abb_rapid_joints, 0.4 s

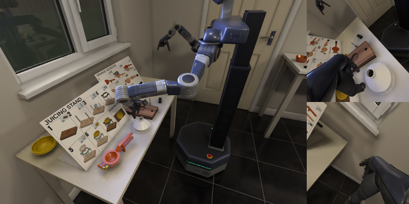R joints 54 64 -51 104 49 -97 24, 518 -285 264, 0 0 -100, 100 0 0, 72, tips 15 -12 123, 15 106 124, 6 44 75, -10 40 66, -22 39 60. L joints 75 75 -85 46 112 -96 -116, 418 508 101, 8 0 -100, -7 100 -1, 20, tips 15 -22 125, 16 -71 125, 7 -43 74, -10 -40 66, -22 -39 60. Torso joints 534. Base. Camera 44 1117 671, 32 -76 -57, -93 -37 -3
T_ROB_R: MoveAbsJ [54.4,64.1,-51.4,103.6,48.9,-97.3,23.8], vmax, fine, tool0;
T_ROB_R: g_MoveTo 72.0;
T_ROB_R: Set_thumb [15.1,-12.3,123.0];
T_ROB_R: Set_index [15.3,105.5,123.8];
T_ROB_R: Set_middle [6.0,43.8,74.6];
T_ROB_R: Set_ring [-9.8,40.4,66.3];
T_ROB_R: Set_little [-21.7,39.2,60.1];
T_ROB_L: MoveAbsJ [75.3,75.4,-84.6,46.5,111.5,-96.1,-116.3], vmax, fine, tool0;
T_ROB_L: g_MoveTo 19.6;
T_ROB_L: Set_thumb [15.2,-22.5,124.7];
T_ROB_L: Set_index [15.6,-70.8,125.2];
T_ROB_L: Set_middle [6.6,-43.4,73.6];
T_ROB_L: Set_ring [-9.8,-39.8,65.7];
T_ROB_L: Set_little [-21.6,-38.6,59.8];
Set_torso [533.7];
Set_base [0.0,0.0,0.0];

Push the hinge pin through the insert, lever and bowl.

T_ROB_R: g_MoveTo 71.7;
T_ROB_R: Set_thumb [14.9,-12.0,123.1];
T_ROB_R: Set_index [15.6,105.6,124.2];
T_ROB_R: Set_middle [6.0,44.0,74.7];
T_ROB_R: Set_ring [-9.8,40.6,66.5];
T_ROB_R: Set_little [-21.3,39.9,60.8];
T_ROB_L: MoveAbsJ [62.4,78.0,-91.5,44.4,110.0,-106.0,-123.1], vmax, fine, tool0;
T_ROB_L: g_MoveTo 20.1;
T_ROB_L: Set_index [15.6,-69.9,125.2];
T_ROB_L: Set_middle [6.6,-43.4,73.7];
T_ROB_L: Set_ring [-9.8,-39.9,65.2];
T_ROB_L: Set_little [-21.3,-38.5,59.2];
Set_base [0.0,-0.1,0.0];
